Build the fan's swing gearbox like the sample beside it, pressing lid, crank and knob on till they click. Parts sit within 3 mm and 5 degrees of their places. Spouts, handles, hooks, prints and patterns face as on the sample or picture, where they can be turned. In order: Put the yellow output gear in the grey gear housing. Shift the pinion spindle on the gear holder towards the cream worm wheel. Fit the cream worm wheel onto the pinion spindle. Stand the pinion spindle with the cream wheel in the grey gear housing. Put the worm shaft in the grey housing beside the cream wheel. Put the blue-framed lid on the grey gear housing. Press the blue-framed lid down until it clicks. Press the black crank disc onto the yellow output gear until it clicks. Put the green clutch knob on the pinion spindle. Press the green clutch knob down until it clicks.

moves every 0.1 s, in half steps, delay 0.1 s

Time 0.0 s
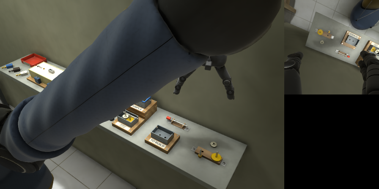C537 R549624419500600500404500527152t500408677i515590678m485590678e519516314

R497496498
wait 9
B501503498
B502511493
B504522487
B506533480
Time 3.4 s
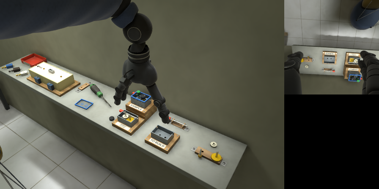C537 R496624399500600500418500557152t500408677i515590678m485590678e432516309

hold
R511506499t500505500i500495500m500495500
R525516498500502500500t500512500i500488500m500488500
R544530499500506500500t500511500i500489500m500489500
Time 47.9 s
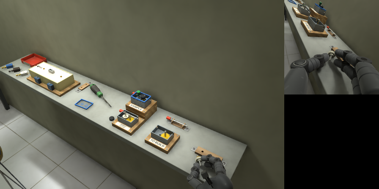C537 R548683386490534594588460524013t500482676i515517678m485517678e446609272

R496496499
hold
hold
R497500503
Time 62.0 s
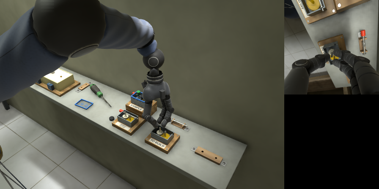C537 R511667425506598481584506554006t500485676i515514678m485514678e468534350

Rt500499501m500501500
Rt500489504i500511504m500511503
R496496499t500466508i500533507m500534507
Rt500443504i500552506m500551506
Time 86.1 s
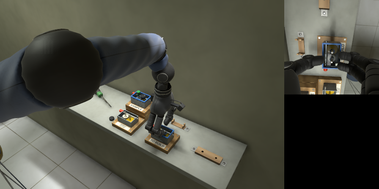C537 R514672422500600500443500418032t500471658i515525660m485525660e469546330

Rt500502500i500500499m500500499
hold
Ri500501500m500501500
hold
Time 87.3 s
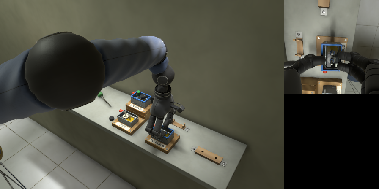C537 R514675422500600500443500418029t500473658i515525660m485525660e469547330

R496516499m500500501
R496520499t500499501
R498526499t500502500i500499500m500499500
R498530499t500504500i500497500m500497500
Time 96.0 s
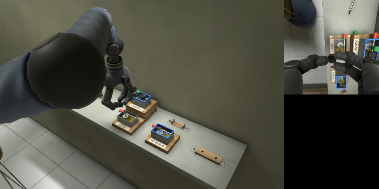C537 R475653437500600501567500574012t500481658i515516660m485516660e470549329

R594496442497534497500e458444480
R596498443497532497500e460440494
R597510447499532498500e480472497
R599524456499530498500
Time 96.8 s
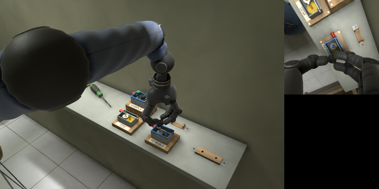C537 R514662418499600500593501537012t500481658i515516660m485516660e466544326

R506518502
Rt500504499i500496498m500497499
Rt500503499
hold
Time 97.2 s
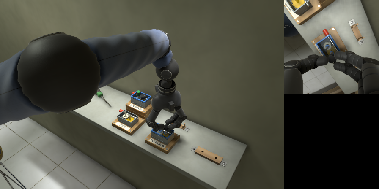C537 R518668419500600499594500534012t500481658i515516660m485516660e468546327

hold
hold
R496498499499498502500
R495500503497494505500
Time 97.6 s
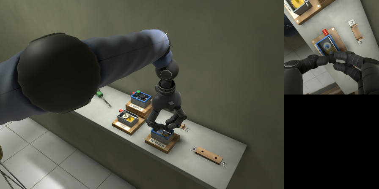C537 R518668419500600499594500534012t500481659i515515660m485516660e468546328

R495504505494494507500
R497506503
R498506501
R496506499
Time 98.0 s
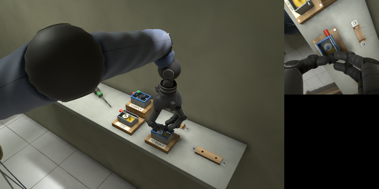C537 R517670420497600496593504537012t500481659i515515660m485516660e469545332

R496506499
R496506499
R496506499
R498506499
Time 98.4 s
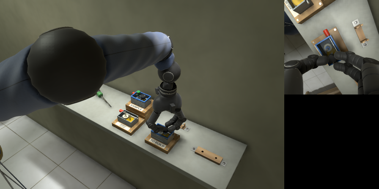C537 R517672419497600497593504537012t500481659i515515660m485516660e470546332

R498506499
R496506501
R496504501
R498496499
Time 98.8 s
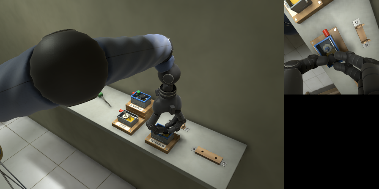C537 R517673419497600497593504537012t500481659i515515660m485516660e470547332

Rt500504498
hold
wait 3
Rt500503499
R496500501t500506497i500495497m500496497
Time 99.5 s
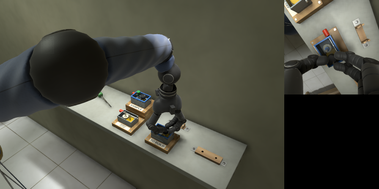C537 R517673419497600497593504537012t500481659i515515660m485516660e470547332

R496504501t500509495i500492496m500493496
R498508499t500511494i500491495m500491495
R498512499t500513493i500489494m500490495
R498518499t500514492i500488494m500489494
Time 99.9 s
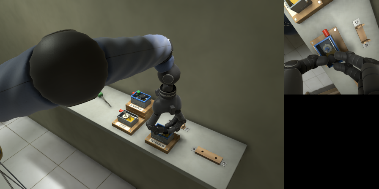C537 R517674419497600497593504537012t500481658i515515660m485516659e470547333

R498520499t500515492
R498524499m500489495
hold
R496524499
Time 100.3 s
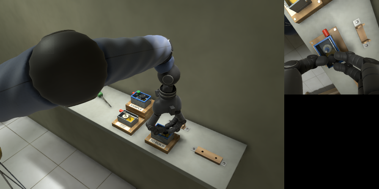C537 R517674419497600497593504537013t500480657i515515659m485515658e471548333

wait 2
R496514499
R496506499
R496498499
R496492499t500512495i500491496m500492497
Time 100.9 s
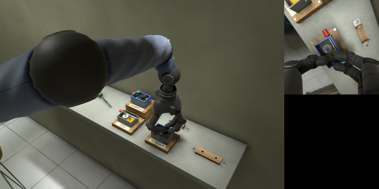C537 R517674419497600497593504537012t500480658i515515659m485515659e471548333

Rt500504498i500497498m500497498
R496494501t500498499i500500499m500500499
Rt500497499i500502499m500502499
Rt500495500i500504499m500504499
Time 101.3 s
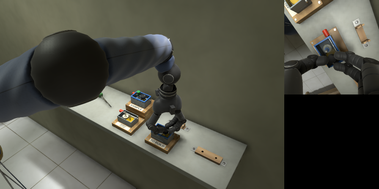C537 R517673420497600497593504537013t500480658i515515659m485515659e470547332

Ri500507500m500506500
hold
Ri500504501m500504501
hold
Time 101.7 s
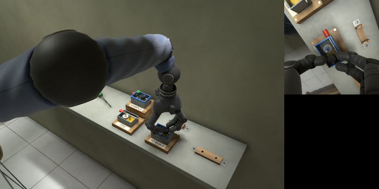C537 R517673420497600497593504537023t500476658i515522659m485521659e470547332

Rt500500501
R498494499m500501501
R496482499
R493470502500496500500i500501500
R476466514502478501500
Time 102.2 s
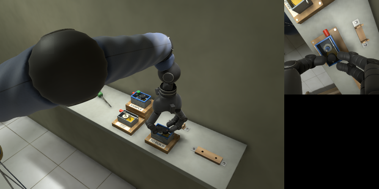C537 R517671419497600497593504537025t500475659i515522660m485523660e470546332

R458470526503458503500
R450476530503446505500
R452482531502444507500
R457486530502444507500
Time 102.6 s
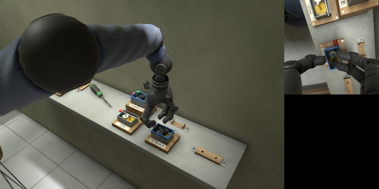C537 R509666425495600497576505565025t500475659i515523660m485523660e467541334

R457490528502444507500t500503500i500497500m500497500
R460490527502444507500t500504498i500498499m500497499
R462492527500444506500t500503500i500497500m500497500
R462494527500446506500t500503499i500497499m500497499e495472548
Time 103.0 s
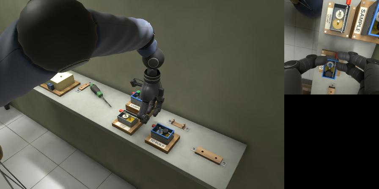C537 R500664431492600496542507591020t500478658i515521659m485521660e466535340

R464494528500446508500t500500501i500499501m500499501
R466494526498444506500t500502499i500498499m500497499
R466496526498444506500t500499501i500500501m500501501
R464496526498446506500m500501500
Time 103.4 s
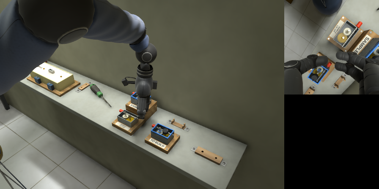C537 R493664437491599490501510600016t500480658i515519659m485518660e464528351

R466498526497446505500
R466498526497444505500e508502548
R466498528497444505500e525526531
R468500527497444505500e522522533
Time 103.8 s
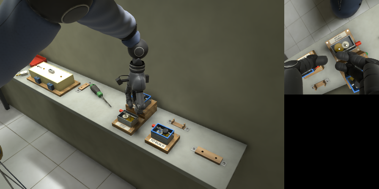C537 R486664443492598484459511591018t500479659i515520660m485520660e463524363

R467500524495444503500e508504548
R464498526493446502500e509508544
R464496528493446502500e507506545
R466498528495444503500e497494551
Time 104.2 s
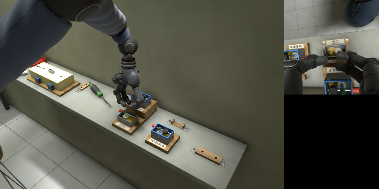C537 R480664448497597478426513566018t500479659i515520660m485520660e465526371

R464500526493444502500e505504543
R464500526494444500500e505506543
R464500526494446500500e492492545
R461498529494446498500e485486548
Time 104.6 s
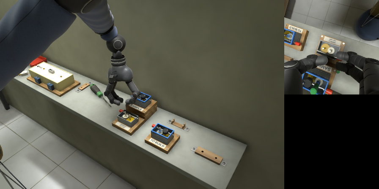C537 R473665454507596474405514528018t500479659i515520660m485520660e465525381

R461498529494444498500e503508536
R463500531494444498500e507510535
R466504532497446497500
R469510537497446497500e501510542
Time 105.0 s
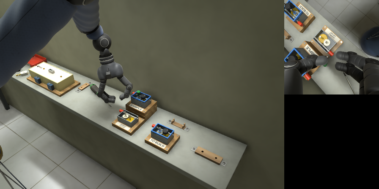C537 R466665461519595475402516486018t500479659i515520660m485520660e463524391

R477514541495444497500e515528537
R495524542497444495500e515528535
R511530544497446495500e510520534
R524538544499458498500e519536528
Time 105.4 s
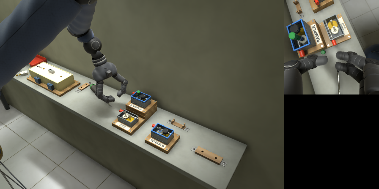C537 R464670470531593482417518447018t500479659i515520660m485520660e463526400

R533542538501474498500e540562515
R532538519501488498500e541560501
R523530498
R510514492
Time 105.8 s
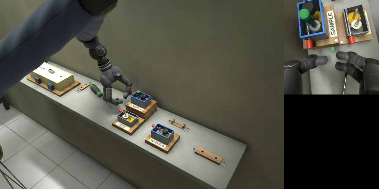C537 R470679476535593487428517433018t500479659i515520660m485520660e469535405

hold
hold
hold
R501508496
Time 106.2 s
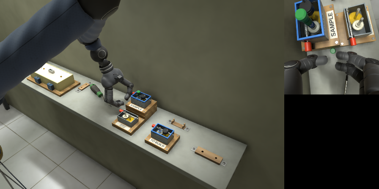C537 R471680476535593487428518433018t500479659i515520660m485520660e470537404

R505520491502500499500
R505524489
R505522491
R501512496
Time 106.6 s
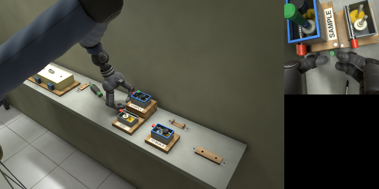C537 R473684474535593488428519433018t500479659i515520660m485520660e471539404

hold
R496496499
hold
hold
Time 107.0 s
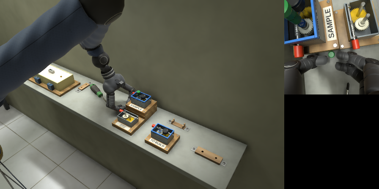C537 R473686474535593488428519433018t500479659i515520660m485520660e472540404

R500500500
R501502498498502499500
R501502498
R499502498
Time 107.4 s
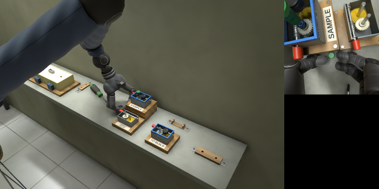C537 R473686473535593487427518434018t500479659i515520660m485520660e472540404

hold
hold
hold
Rt500505500i500495500m500495500
hold
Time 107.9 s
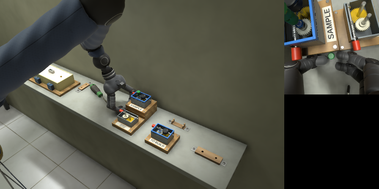C537 R473687473535593487427518434018t500479659i515520660m485520660e472541405

R498498499t500505500i500495500m500495500
Rt500504500i500494500m500495500
Rt500498500i500499500m500495500
Rm500495500
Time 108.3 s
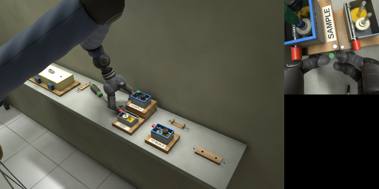C537 R473687473535593487427518434008t500484659i515516661m485514660e472541405

Ri500500499m500495500
Rt500501499i500498499m500500499
Rt500504498i500496498m500499499
Rt500506497i500494498m500498498
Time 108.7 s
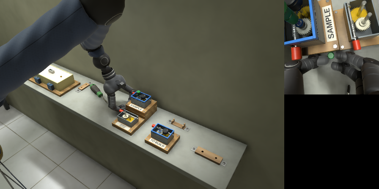C537 R473687473535593487427518434008t500482659i515516660m485509660e472541405

Rt500507497i500493497m500497498
hold
Rm500498499
Ri500493497
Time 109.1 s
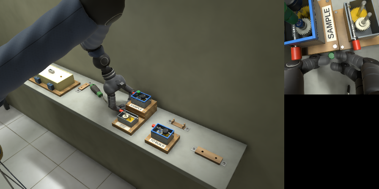C537 R473687473535593487427518434004t500485658i515515660m485507658e472541405

hold
Ri500492497m500499500
hold
hold
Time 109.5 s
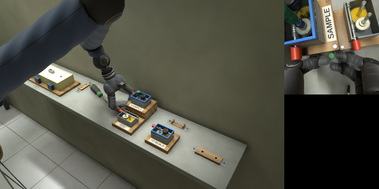C537 R473687473535593487427518434003t500485658i515515660m485506657e472541405

R493494502
R488492505
R485492508i500494498m500500501
R487492509t500504498i500495499m500501501
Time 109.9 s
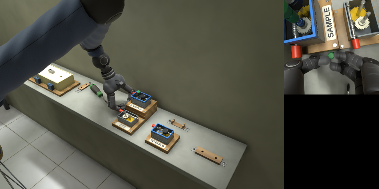C537 R473686474535593487427518434002t500485659i515514660m485505657e472540405

R490494506t500503498i500496499m500502501
hold
hold
hold
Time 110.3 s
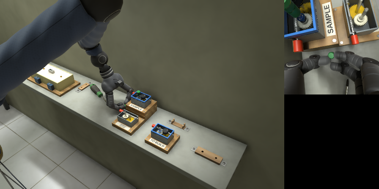C537 R471686475535593487427518434003t500485659i515514660m485507658e471540407

R496486501
R494472500e502496486
R487458494
R480448482501498498500
